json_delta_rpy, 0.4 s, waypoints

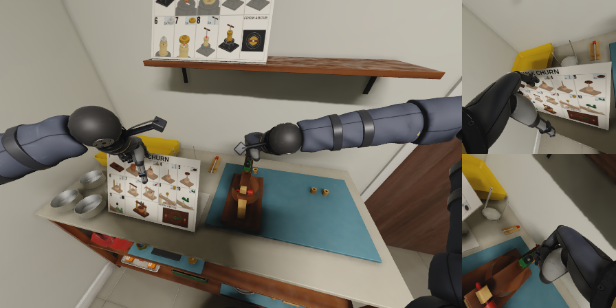R 548 -145 288, 22 3 -97, 96 15 23, 0, tips 21 44 80, 18 46 124, 6 44 74, -10 40 66, -23 39 60. L 520 201 317, 0 0 -100, -96 -26 0, 96, tips 15 13 123, 24 -106 124, 6 -106 125, -10 -40 66, -21 -39 59. Base. Camera 134 -13 648, 77 -12 -63, -15 -99 0

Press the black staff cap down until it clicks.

{"right": {"position": {"x": 1.2, "y": -0.2, "z": 8.4}, "thumb": {"thumb_x": 0.0, "thumb_y": 0.2, "thumb_z": 0.0}, "index": {"index_x": -0.2, "index_y": 2.0, "index_z": 0.4}, "middle": {"middle_x": -0.1, "middle_y": -0.5, "middle_z": 0.5}, "ring": {"ring_x": 0.0, "ring_y": 0.0, "ring_z": -0.1}, "little": {"little_x": 0.0, "little_y": 0.0, "little_z": -0.1}}, "left": {"position": {"x": 0.8, "y": -0.1, "z": -0.5}, "thumb": {"thumb_x": 0.1, "thumb_y": 0.0, "thumb_z": 0.0}, "index": {"index_x": -0.1, "index_y": 0.6, "index_z": -0.1}, "middle": {"middle_x": -0.1, "middle_y": -0.2, "middle_z": 0.0}, "ring": {"ring_x": 0.1, "ring_y": -0.2, "ring_z": 0.5}, "little": {"little_x": 0.2, "little_y": 0.1, "little_z": -0.1}}}
